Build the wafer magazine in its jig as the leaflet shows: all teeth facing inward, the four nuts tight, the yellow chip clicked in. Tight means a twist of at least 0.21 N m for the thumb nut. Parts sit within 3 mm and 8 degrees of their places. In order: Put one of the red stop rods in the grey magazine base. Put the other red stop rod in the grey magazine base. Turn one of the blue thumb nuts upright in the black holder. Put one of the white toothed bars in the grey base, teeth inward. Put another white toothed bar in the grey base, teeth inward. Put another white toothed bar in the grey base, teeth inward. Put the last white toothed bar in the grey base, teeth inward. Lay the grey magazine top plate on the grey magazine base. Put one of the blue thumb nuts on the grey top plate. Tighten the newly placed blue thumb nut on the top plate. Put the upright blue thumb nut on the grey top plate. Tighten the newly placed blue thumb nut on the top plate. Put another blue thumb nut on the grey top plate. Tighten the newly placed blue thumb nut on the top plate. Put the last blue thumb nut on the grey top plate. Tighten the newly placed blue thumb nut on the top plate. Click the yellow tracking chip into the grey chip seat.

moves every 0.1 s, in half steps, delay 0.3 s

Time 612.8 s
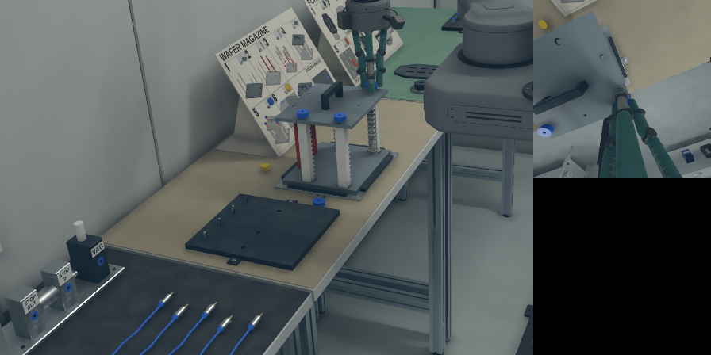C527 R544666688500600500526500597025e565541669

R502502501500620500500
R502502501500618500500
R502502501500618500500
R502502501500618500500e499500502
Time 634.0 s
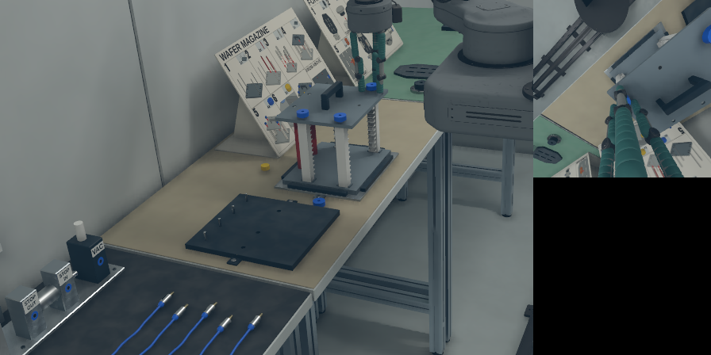C527 R544667688500600500457500410035e560539670

R503500499500382500500
R500500500500382500500
R500500500500384500500
R500500500500382500500
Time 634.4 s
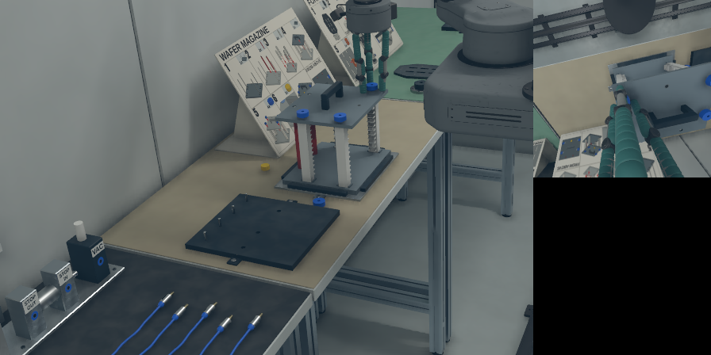C527 R544667688500600500515500401035e560540670

R500500500500382500500
R500500500498382499500e514506500
R500500500498380499500
R500500500499382502500
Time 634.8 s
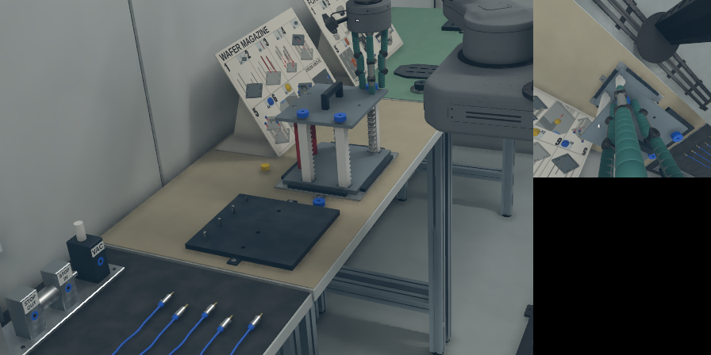C527 R544667688500600500586500449035e562540670

R500500500499384502500
R500500500500384500500
R500500500500382500500
R500500500500382500500
